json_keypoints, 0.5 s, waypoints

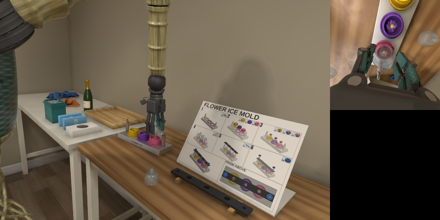R 683 -280 105, 1 0 -100, 98 -22 1, 57. Base. Camera -172 -769 451, 86 44 -25, 47 -88 6
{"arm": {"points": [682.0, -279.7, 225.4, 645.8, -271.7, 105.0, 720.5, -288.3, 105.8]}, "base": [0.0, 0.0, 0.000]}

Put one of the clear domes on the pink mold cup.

{"arm": {"points": [680.0, -280.5, 204.0, 646.7, -273.2, 83.6, 715.6, -288.5, 84.3]}, "base": [0.2, 0.0, 0.000]}
